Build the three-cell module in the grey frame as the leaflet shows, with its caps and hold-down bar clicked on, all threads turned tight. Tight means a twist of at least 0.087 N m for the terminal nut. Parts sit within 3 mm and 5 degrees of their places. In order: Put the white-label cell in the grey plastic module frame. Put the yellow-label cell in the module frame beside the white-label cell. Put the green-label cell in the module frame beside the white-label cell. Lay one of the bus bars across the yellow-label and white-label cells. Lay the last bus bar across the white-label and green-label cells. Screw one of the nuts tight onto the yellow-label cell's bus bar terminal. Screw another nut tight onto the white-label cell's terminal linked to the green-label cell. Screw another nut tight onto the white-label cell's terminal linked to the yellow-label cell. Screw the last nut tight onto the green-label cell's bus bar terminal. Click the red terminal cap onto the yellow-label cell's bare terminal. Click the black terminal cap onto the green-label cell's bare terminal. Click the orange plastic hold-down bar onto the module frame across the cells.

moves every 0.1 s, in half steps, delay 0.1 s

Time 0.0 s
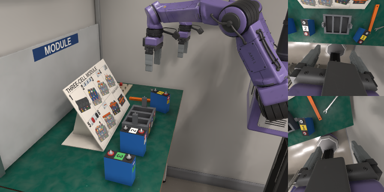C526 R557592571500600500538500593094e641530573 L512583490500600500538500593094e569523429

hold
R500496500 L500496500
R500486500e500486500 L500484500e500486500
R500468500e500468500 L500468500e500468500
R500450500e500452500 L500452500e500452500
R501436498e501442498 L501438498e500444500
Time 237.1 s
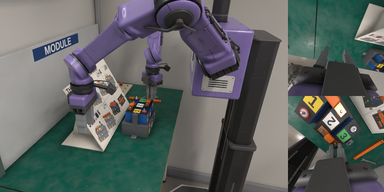C526 R512629507500600500423500564013e527498539 L454610412500600500519500598046e515509376

R487500504502350501500
R486500502502350501500
R487500500500352500500
R488500496500358500500e482550565
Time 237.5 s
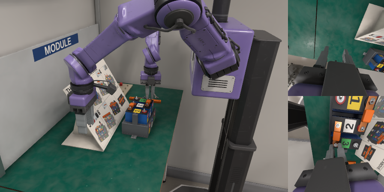C526 R510629508500600500401500486013e522505553 L454610412500600500519500598046e515509376

R490500497500398500500e488538545
R495500497502442501500e492522523
hold
hold
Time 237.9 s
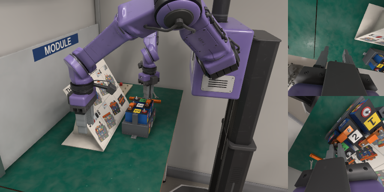C526 R508629508500600500422500437013e519511562 L454610412500600500519500598046e515509376

hold
R504500497498500499500
hold
hold
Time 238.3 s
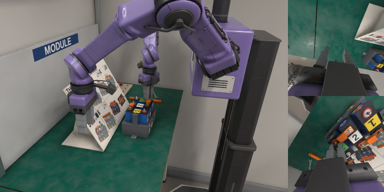C526 R508629508499600501424500435013e519511562 L454610412500600500519500598046e515510376

hold
R504500497500528500495
R506500501500558500500
R508500502500596500500
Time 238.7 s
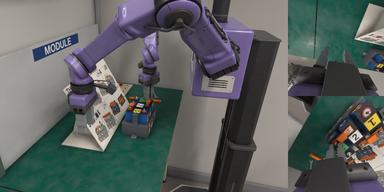C526 R508629508499600500420500440010e519511562 L454610412500600500519500598046e515510376

R512500504498622499500e515458449
R513500500497640501500e520456436
R514500498497648501497
R513500496500650500500
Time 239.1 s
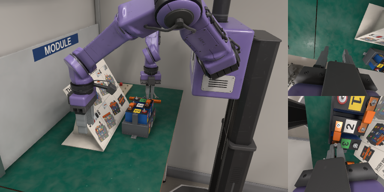C526 R510629508499600500400499503009e522505554 L455610412500600500519500598046e515509376

R512500495500650500500
R509500491500650500500
R507500490500642500500
R504500493498604499500
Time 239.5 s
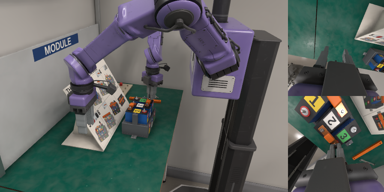C526 R512629507499600501435499576009e527498539 L454610412500600500519500598046e515510376

hold
R498500499499522502500
hold
hold
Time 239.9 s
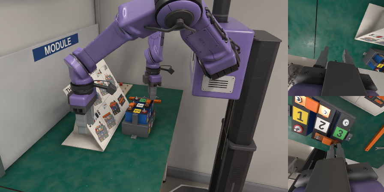C526 R513629506500600500466500594009e529496533 L455610412500600500519500598046e515510376

hold
hold
R498500504500472500504e491504522
R497500505500442500500
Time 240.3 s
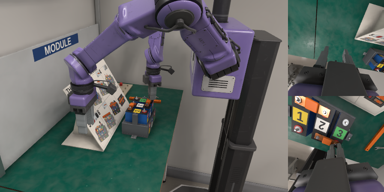C526 R513629506499600500466500594009e529496532 L455610412500600500519500598046e515510376

R494500508500404500500
R494500508500378500500
R491500509502360501500e471534586
R488500505502354501500
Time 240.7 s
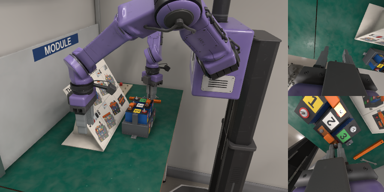C526 R512629507500600500423500564013e526498540 L454610412500600500519500598046e515509376

R487500504502352501500
R486500502502350501500
R487500500502350501500e480550573
R488500496502358501500e482550565
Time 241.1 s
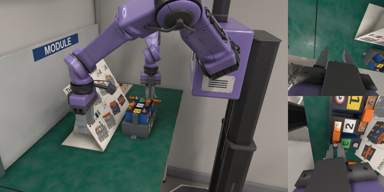C526 R510629508499600500401500486013e522505554 L454610412500600500519500598046e515510376

R492500498500398500500e488538545
R495500497500442500500
hold
hold
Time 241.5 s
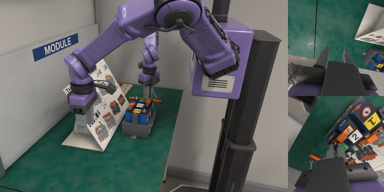C526 R508629508499600500422499437013e519511562 L454610412500600500519500598046e515509376

hold
hold
R504500500500526500495
R506500501500558500500
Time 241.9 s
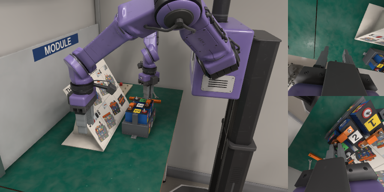C526 R508629508499600500423500436013e519512562 L454610412500600500519500598046e515509376

R511500501498596499500e511470465
R513500500498624499500e514462451
R514500498498640499497e518458439
R515500497498648499500e521454425
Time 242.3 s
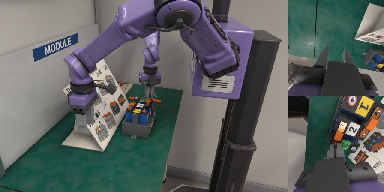C526 R510629508499600500402499482009e521507557 L454610412500600500519500598046e515510376

R514500494498650499500e526456416
R511500492498652499500e528458411
R510500489500652500500e530466412
R506500489500644500500e529472418
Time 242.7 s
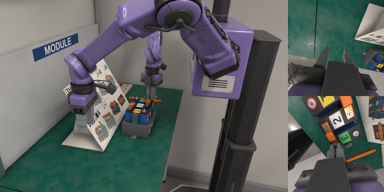C526 R512629508500600500420500561009e525500544 L455610412500600500519500598046e515509376

R502500492499606502500e521482443
Re511490470
hold
hold
